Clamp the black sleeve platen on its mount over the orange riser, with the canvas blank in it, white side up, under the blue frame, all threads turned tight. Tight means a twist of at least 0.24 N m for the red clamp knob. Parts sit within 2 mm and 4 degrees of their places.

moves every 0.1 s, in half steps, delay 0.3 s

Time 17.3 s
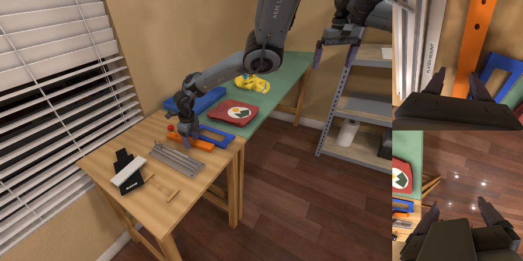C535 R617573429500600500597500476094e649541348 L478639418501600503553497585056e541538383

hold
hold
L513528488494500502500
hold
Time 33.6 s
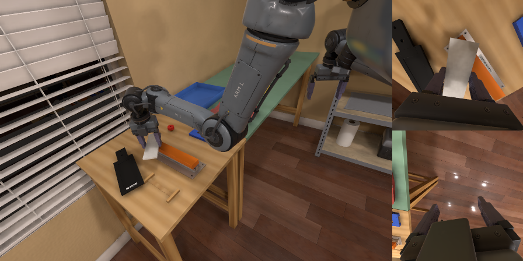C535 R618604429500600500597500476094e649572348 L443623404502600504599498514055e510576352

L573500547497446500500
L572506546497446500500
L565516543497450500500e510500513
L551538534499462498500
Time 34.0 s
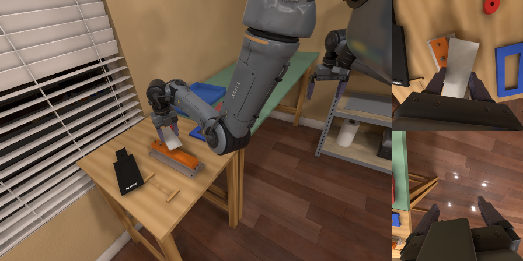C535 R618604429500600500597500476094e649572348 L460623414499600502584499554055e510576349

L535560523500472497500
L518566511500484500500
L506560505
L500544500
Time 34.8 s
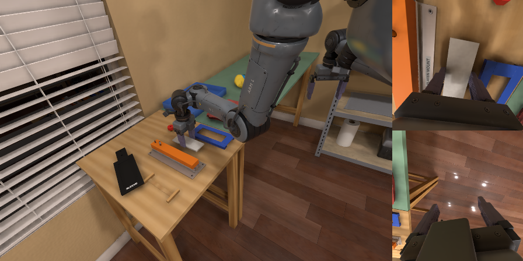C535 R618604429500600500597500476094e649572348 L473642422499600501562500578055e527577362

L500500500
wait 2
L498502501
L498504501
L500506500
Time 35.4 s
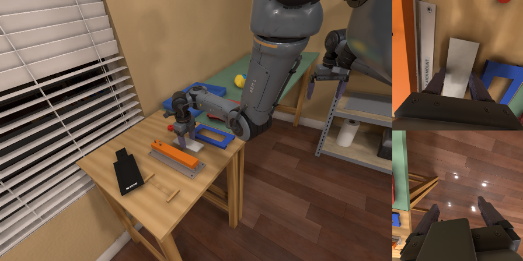C535 R618604429500600500597500476094e649572348 L473642422500600501562500578055e528577363

L500506500500500500511
hold
L500502500
hold
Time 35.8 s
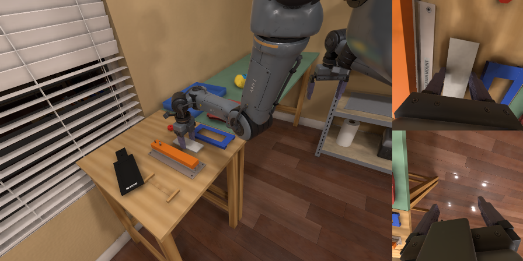C535 R618604429500600500597500476094e649572348 L472643422500600501562500578055e529577364

hold
hold
hold
hold
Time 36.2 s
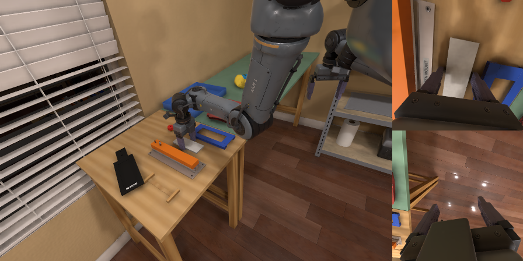C535 R618604429500600500597500476094e649572348 L472643422500600501562500578066e529577364

L500482500
L500462500498500501528
L494436499
L490420497502502499500e419496439
L473428488500506497500e436494448
L455448477499508496500e455490474
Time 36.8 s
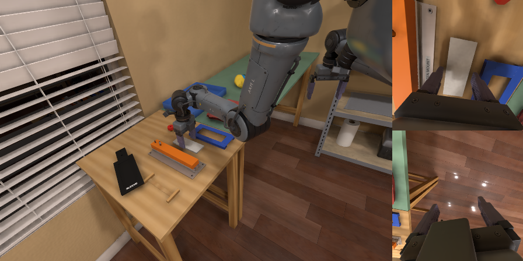C535 R618604429500600500597500476094e649572348 L472635422499600500562501578066e520577358

L429472469502512496500e476492498
L407490463502514496500
L400500458502516496500
L397500457503518498500
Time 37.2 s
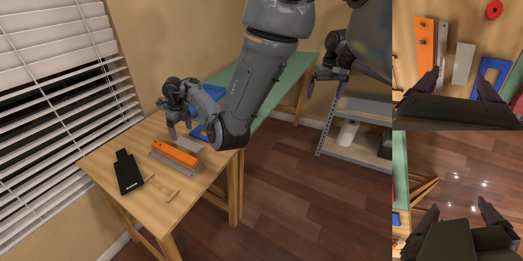C535 R618604429500600500597500476094e649572348 L464624419500600501566499575094e509575352

L396500456502518496500
L396500456500516497500
L396498456502516499500
L398500454502516499500
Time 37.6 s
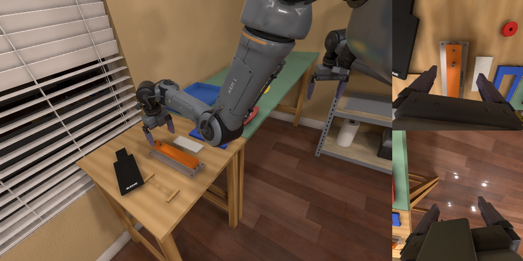C535 R618604429500600500597500476094e649572348 L442623410504600502575495566094e505572358

L399504456500516497500
L404510460500516497500
L423526468500512500500
L449540479500508500500
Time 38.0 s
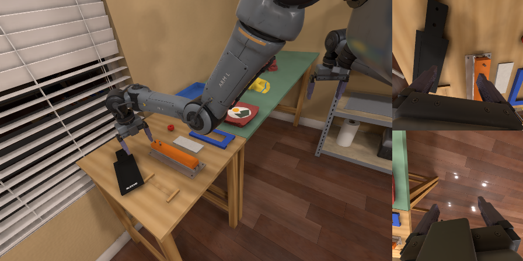C535 R618604429500600500597500476094e649572348 L417624399508600503583492554094e492564366

L476538488
L490524497
L497512500
hold
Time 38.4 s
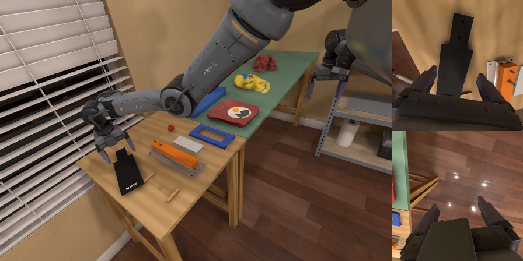C535 R618604429500600500597500476094e649572348 L405631394510599503587490548094e481553369

hold
L500514500500502500500
L503526500
L504536502
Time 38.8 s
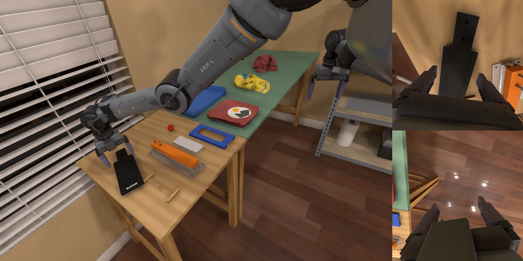C535 R618604429500600500597500476094e649572348 L405632394509600503587491549094e481553369

L504542502500500503500
L501532502
L503520500500500500500
L500508500
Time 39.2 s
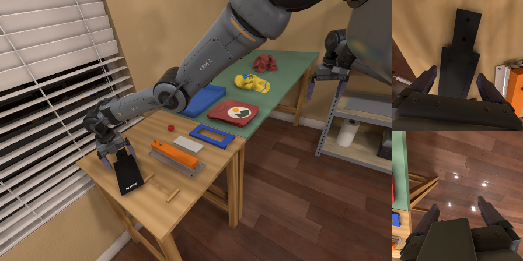C535 R618604429500600500597500476094e649572348 L405640394509600502587491548094e479550370

hold
hold
L500500500500500500485
hold
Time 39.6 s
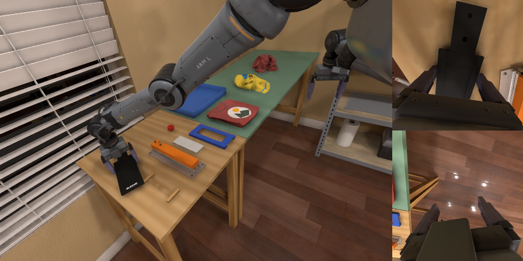C535 R618604429500600500597500476094e649572348 L406642394509600502587491548094e477549370

hold
hold
hold
hold
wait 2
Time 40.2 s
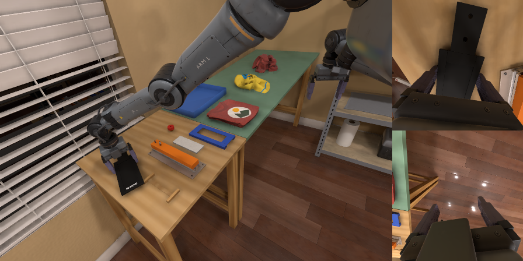C535 R618604429500600500597500476094e649572348 L406642394509600502587491548090e477549370

L499484498
L499464498
L503438500e534536495
L508420501498498501500
L528432504498494501500
L549454508498490501500
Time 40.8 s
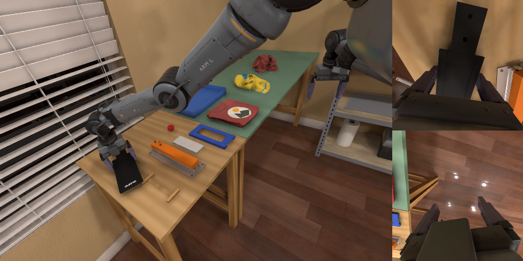C535 R618604429500600500597500476094e649572348 L406635394509600503587491548090e482554369

L574478512498486501500
L591494511500482503500
L598502511500480503500
L598502511497478502500
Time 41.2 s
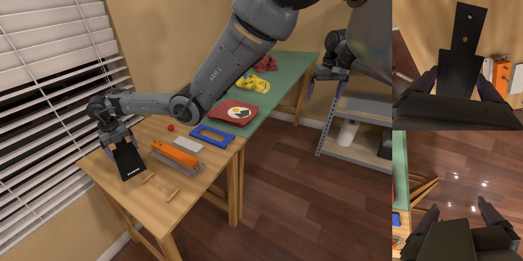C535 R618604429500600500597500476094e649572348 L416624396506600502584494554090e493564364

L597500512497478502500
L597502512497480502500
L593504510497480502500
L587504509498482501500
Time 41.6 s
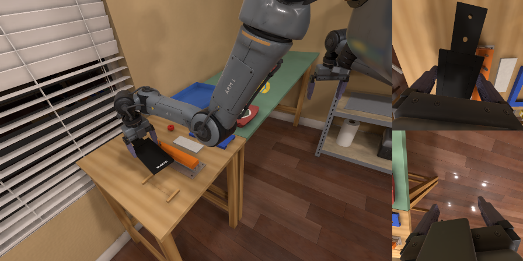C535 R618604429500600500597500476094e649572348 L437624398502600502574497567090e505574351

L566506508498486501500e522510463
L544508505498490501500e517506480
L522508503
L506504501
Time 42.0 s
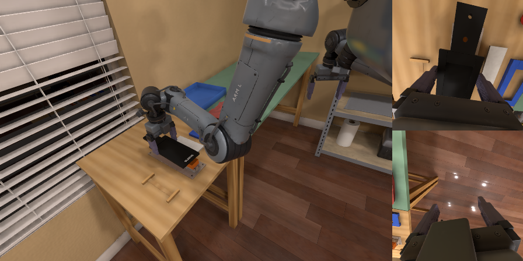C535 R618604429500600500597500476094e649572348 L456625400500600501565499576090e511577340

hold
hold
hold
L499500498
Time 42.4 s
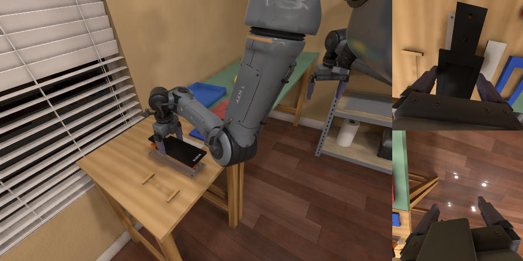C535 R618604429500600500597500476094e649572348 L459626400500600501563500578090e512577340

L499500498497498500500
L500502500
L498504501
L500506500
L500508500
L500506500
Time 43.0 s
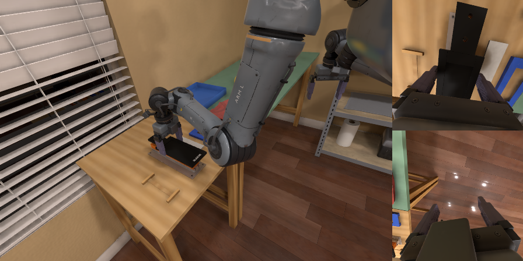C535 R618604429500600500597500476094e649572348 L459627400500600500562501578090e512577340

L500504500
hold
hold
L500498500
